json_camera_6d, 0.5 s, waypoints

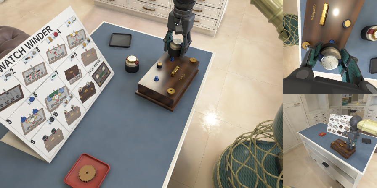R 137 -183 885, -3 66 75, -86 -40 32, 57. Base. Camera 653, 3 -65 -76
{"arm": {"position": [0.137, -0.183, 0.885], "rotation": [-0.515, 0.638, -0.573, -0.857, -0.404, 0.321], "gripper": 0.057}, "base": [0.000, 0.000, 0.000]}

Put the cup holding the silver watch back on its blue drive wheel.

{"arm": {"position": [0.123, -0.165, 0.871], "rotation": [-0.515, 0.637, -0.574, -0.857, -0.404, 0.319], "gripper": 0.047}, "base": [0.000, 0.000, 0.000]}
